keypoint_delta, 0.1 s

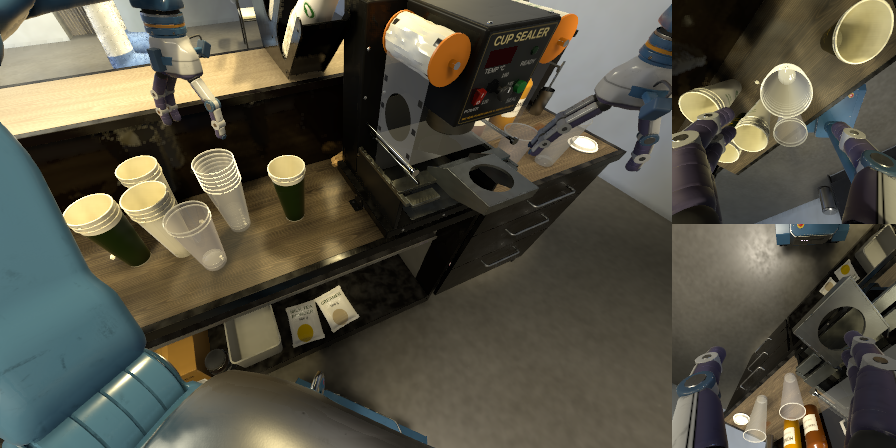R 425 286 391, 1 100 2, -93 0 37, 126, tips 0 -75 146, 12 74 147, -12 74 147. L -284 288 499, -8 99 -12, 91 2 -42, 108, tips 0 63 146, 12 -62 146, -12 -62 147. Camera 608, -1 77 64, 100 1 0

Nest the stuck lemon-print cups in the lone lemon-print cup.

done
